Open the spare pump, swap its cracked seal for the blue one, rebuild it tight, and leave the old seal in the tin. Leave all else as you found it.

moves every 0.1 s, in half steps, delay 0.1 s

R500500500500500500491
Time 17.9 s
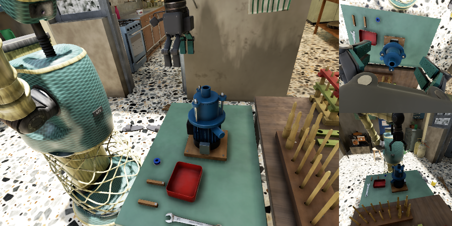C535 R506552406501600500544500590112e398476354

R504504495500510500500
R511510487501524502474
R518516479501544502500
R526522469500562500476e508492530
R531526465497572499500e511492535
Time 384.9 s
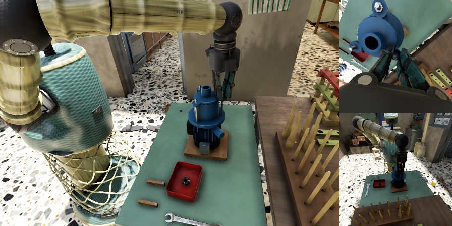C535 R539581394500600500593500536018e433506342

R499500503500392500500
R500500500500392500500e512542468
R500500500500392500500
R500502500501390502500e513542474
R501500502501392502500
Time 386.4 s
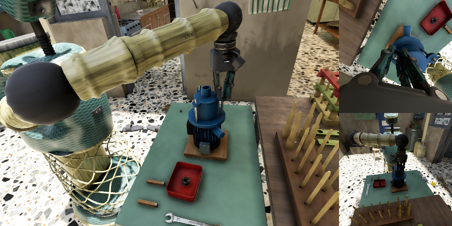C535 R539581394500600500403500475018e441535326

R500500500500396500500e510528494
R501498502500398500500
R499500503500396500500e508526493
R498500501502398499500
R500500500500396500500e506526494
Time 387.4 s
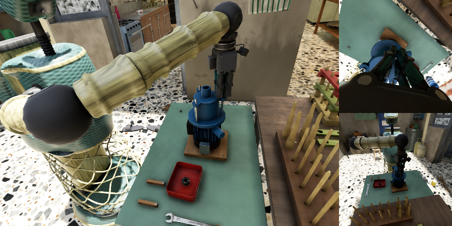C535 R539581394500600500495500400008e444544324

R500498500500588500500
R500498500498602501500
R500498500498606501500e490462510
R500498500498606501500
R500498500500606500500e491470509
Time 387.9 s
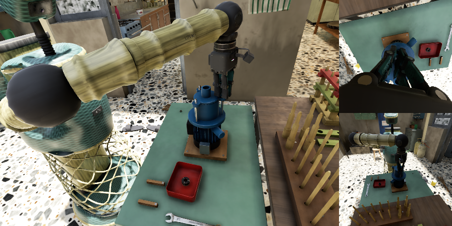C535 R539581394500600500418500443008e440532326

R500498500498604501500
R500500500498606501500e492470514
R498500501497606499500e491470512
R500500500498606501500
R500500500498606501500e491466517
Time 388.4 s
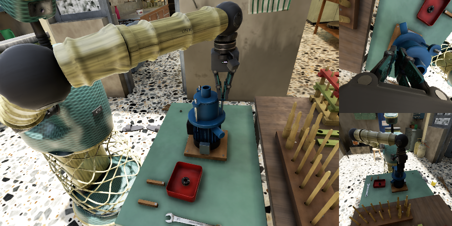C535 R539581394500600500407500538008e438524330

R500500500498606501500
R500500500498606501500e491464521
R500500500498608501500
R500500500498608501500e489462525
R500500500498610501500e490464526
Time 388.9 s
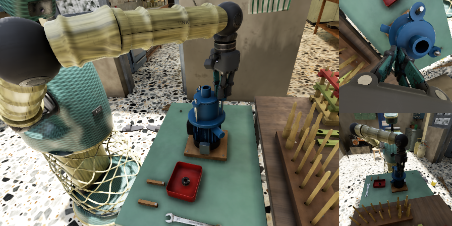C535 R539582394500600501483499598008e435514335

R500500500498610501500
R500500500498612501500e490458535
R500500500498612501500e490462535
R500500500498612501500
R500500500498612501500e490458544
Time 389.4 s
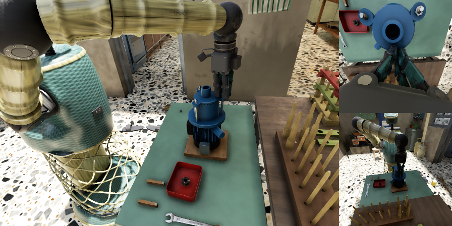C535 R539582394500600501576499565008e432503344

R500500500498612501500
R500500500498610501500e492460551
R500500500498612501500
R500500500498604501500e493464557
R500500500498568501500
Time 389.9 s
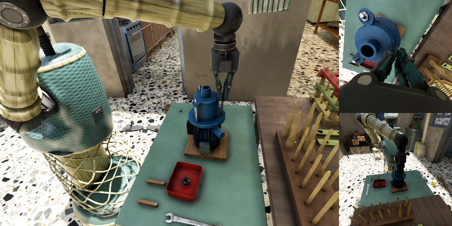C535 R539582394500600501595500468008e429493358

R500500500498526501500
hold
hold
R500500500498494501510
R500500500498484501500
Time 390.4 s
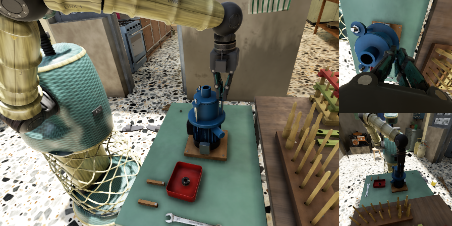C535 R539582394500600500591500458011e429492360

R500500500500466500500e503512480
R498498501500446500500
R500500500500422500500e506528458
R501500502500402500500
R500502500500392500500e512542448
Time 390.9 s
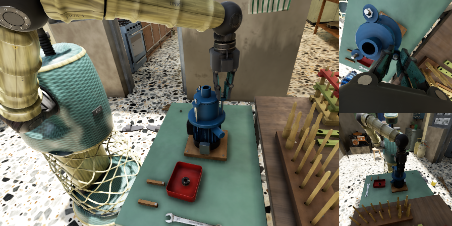C535 R539582394500600500599500516018e430497351

R500500500500392500500
R500500500501392502500e510542456
R499498503502392499500
R500500500502392499500e510542460
R500500500500392500500e514544464
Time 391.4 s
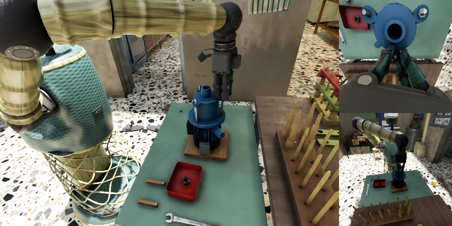C535 R539581394500600500537500593018e433509339

R500502500500392500500
R500500500500394500500e510538474
R498498501500392500500
R500500500500390500500e512542477
R501500502500392500500
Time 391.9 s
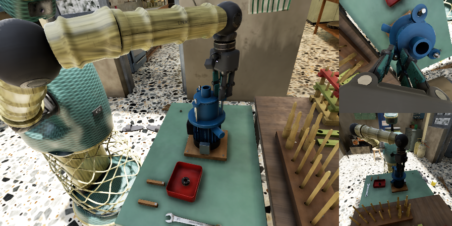C535 R539581394500600500440500580018e436519332

R501502502500392500500e513538482
R498500501500392500500
R498500501500392500500e512536484
R500500500500394500500
R502500499500396500500e512534489
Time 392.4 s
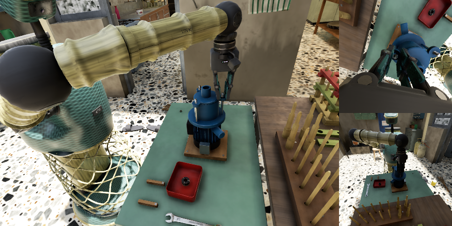C535 R539581394500600500400500492018e439528328

R501500502500396500500
R498500501500396500500e510530490
R498500501500398500500
R500500500500398500500e510528494
R501500502500396500500
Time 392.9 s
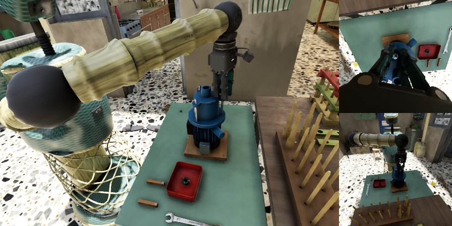C535 R539581394500600500450500413018e441536325

R501500502500396500482e509528495
R498498501500420500500
R498500501500456500500
R500498500500498500500
R500498500500534500500e501496502
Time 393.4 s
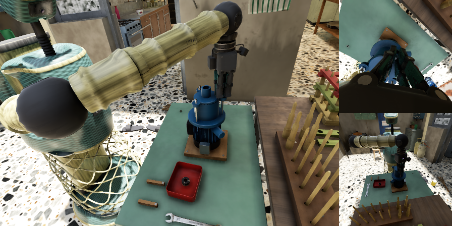C535 R539581394500600500503500400008e442540324

R500498500500566500500
R500498500500590500500e494478506
R501500502498602501500
R500500500498604501500e493474508
R498500501498604501500
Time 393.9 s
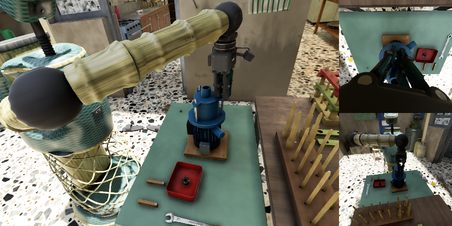C535 R539581394500600500430500429008e441535326

R500500500500604500500e491472509
R500500500500604500500e491474509
R500500500498606501500e492472511
R500500500498604501500
R500500500498604501500e490466515
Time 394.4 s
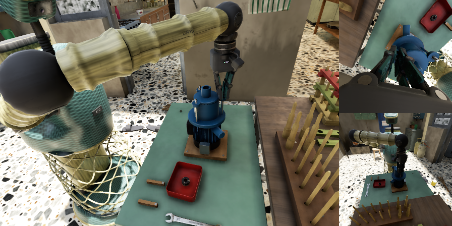C535 R539581394500600501402500519008e438526329

R500500500498606501500e493470516
R500500500498608501500
R500500500498608501500e491464521
R499500503498608501500
R500500500498610501500e490462526
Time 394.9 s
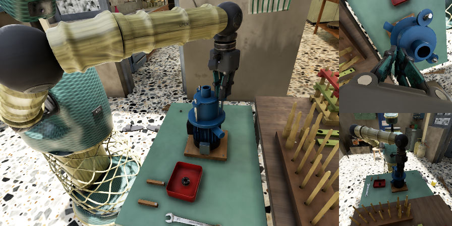C535 R539582394500600501464500593008e435517334

R500500500498612501500e490464526
R500500500498610501500
R500500500498610501500e491458533
R498500501498610501500
R498500501498610501500e489460538
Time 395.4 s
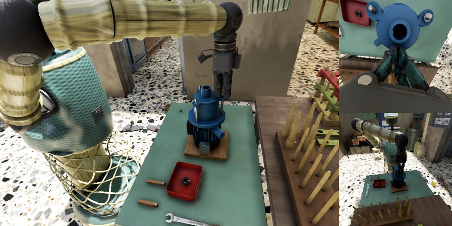C535 R539582394500600501562499578008e432506342

R498500501498600501500
R500500500498558501500
R500500500498520501500
hold
hold
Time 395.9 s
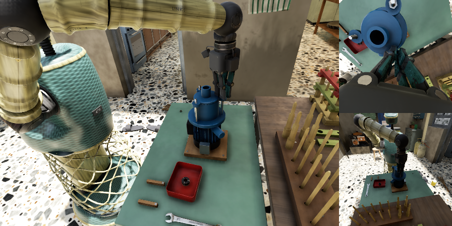C535 R539582394500600500591500542008e431501347

R500500500500500500512
hold
hold
hold
hold
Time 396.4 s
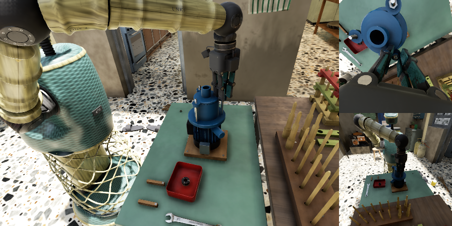C535 R539582394500600500591500542020e431501347

hold
R498474501e495496498
R499448503e490488503
R493438513500496500500e489482509
R488448527500492500504e488482511
R472470552500484500500e489482513
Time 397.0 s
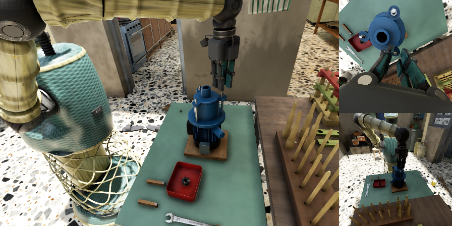C535 R538570397500600500590500544020e429498349

R459488578500474500508e491482517
R449494597500468500500e493482520
R442498610500464500504e496482525
R440500614500462500500e500484528
R438500615501462502504e503486530
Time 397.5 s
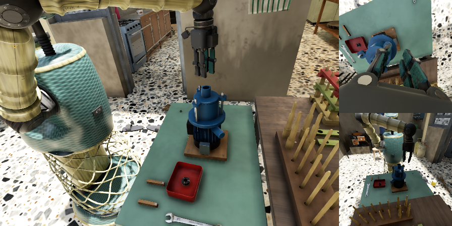C535 R524569423501600499573500569032e427493355

R440500614501462502500e507490533
R442504613501462502504e511494535
R441516611501460502500e516498537
R443530607503458501500e522506536
R452554594503454501500e534518529
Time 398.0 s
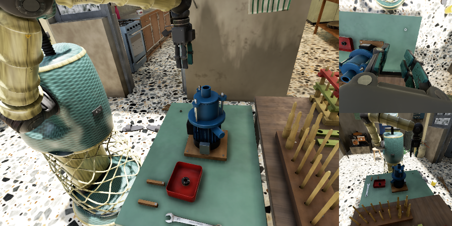C535 R508572453500600499542501591040e430491365

R461580577501452502503e545532523
R471604555501454502500e552544515
R480620534502458499500e553554505
R490626515502462499500e552560498
R497624504503464501500e551562497
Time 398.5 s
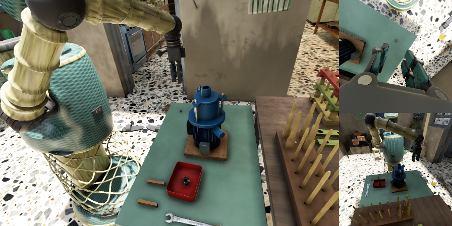C535 R501600467500600499502501600043e443503369

R500624500501466502500e550564499
R500616500500470500500e545560502
R500592500502476499500e533548502
R500562500502482499500e522532502
R497532499499490498500e512518500
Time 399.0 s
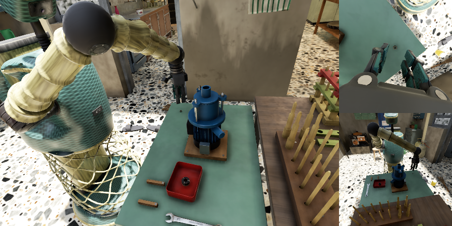C535 R501628467499600500476500597043e454517369

Re503506501
hold
hold
R502506499500500500493
R502516499500500500479
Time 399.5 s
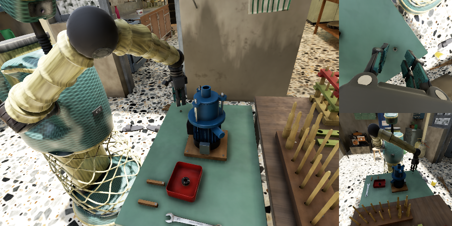C535 R501630467500600500475500597042e454518370

R500528500
R500538500
R500544500
R500544500e516524505
R498536501
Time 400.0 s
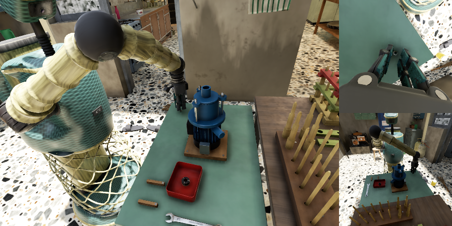C535 R501640467500600500475500597022e458522372

R498528501
R500518500
R500508500
R502506499
hold
hold
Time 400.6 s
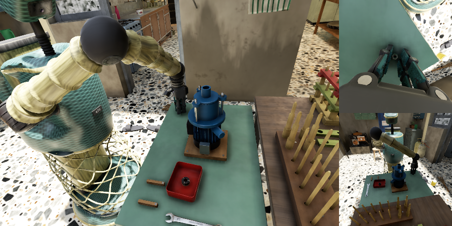C535 R501643467500600500475500597022e459524372

R502502499500500500490
R502500499500500500490
R500498500500500500479
hold
hold
hold
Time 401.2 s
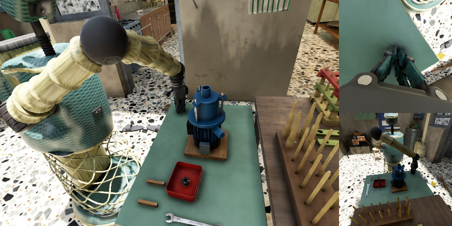C535 R501643467500600500475500597008e459524372

hold
hold
R500472500
R501440502500496500500e483478486
R500406500500478500500e477476472
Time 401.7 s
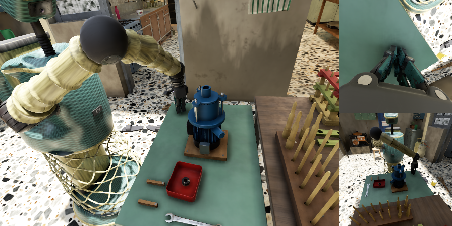C535 R501639467501600500474500597008e457521371

R500386500499456503500e475478464
R502372499499438503500e477480463
R499368503500426500500e479486463
R500370500500422500500e482490469
R503370496500418500500e484494472
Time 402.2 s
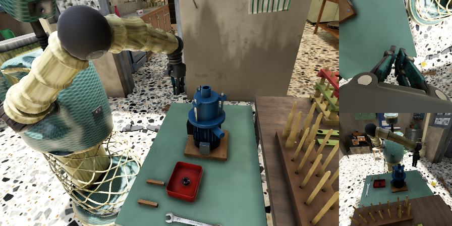C535 R501607467501600500431500572008e450516361

R505372484501412502500e486500467
R507380467499406503500e487508461
R510400444498404501500e490520449
R514420423500402500500e487530436
R519444402500406500500e486540425
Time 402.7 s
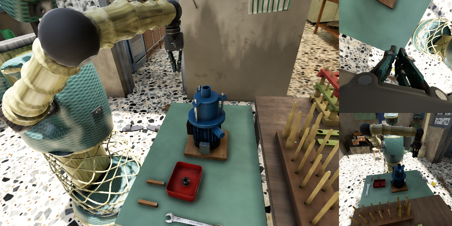C535 R503575457500600500400500495008e446519348

R520466388500410500500e482548418
R522484380498414501500e478552416
R524496374498418501500e475556418
R523502373498422501500e471556420
R523504368498422501500e467554425
